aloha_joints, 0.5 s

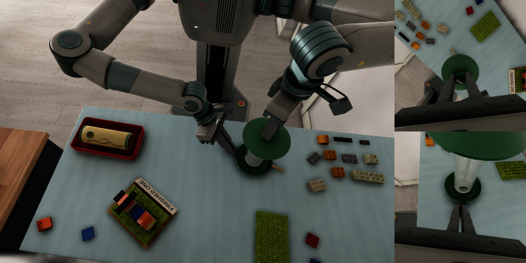R joints 91 13 -102 108 -104 46 19, 526 169 22, 9 55 -83, 99 -16 0, 7. L joints 117 47 -99 111 110 -94 -54, 540 254 220, 1 1 -100, 89 -45 0, 31. Torso joints 553. Camera 868 135 725, -47 -12 -87, -26 97 1
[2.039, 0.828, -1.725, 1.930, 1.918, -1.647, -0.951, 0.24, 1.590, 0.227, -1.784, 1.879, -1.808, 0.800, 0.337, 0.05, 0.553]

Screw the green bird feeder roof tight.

[1.941, 0.840, -1.592, 1.926, 1.891, -1.715, -2.171, 0.00, 1.588, 0.227, -1.783, 1.878, -1.809, 0.798, 0.337, 0.00, 0.552]
